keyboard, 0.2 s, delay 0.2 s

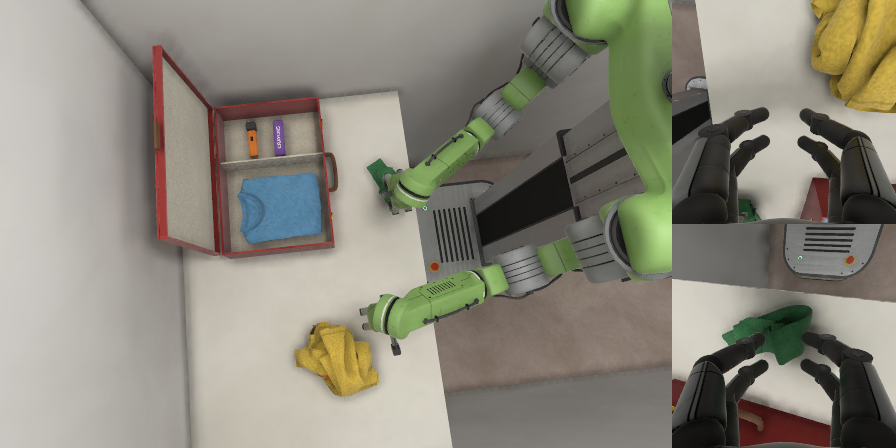R 161 1197 325, -5 97 22, 22 23 -95, 39, tips 18 -28 147, 18 28 147, -18 28 147, -18 -27 147. L 114 1147 -16, 0 100 0, -98 0 -20, 33, tips 18 25 147, 18 -25 147, -18 -25 147, -18 25 147. Base. Camera 1257, -1 98 19, 100 1 0

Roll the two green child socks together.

R> d2 f9 s2 i2 x1
